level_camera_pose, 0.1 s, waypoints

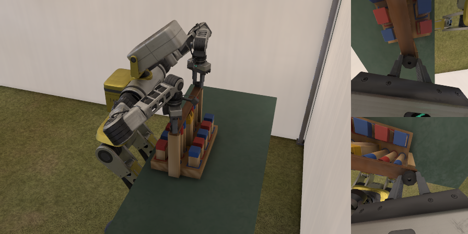R -7 887 1198, 0 100 0, 16 0 -99, 32. L 112 886 1566, -1 100 0, -74 0 67, 32. Base. Camera 1162, 0 57 82, 100 0 0
R498722550500600500516500401032 L528722641499600500426500567032 B500500500

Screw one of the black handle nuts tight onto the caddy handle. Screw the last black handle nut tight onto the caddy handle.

R499722549500600500448500415020 L528721641500600499481501598020
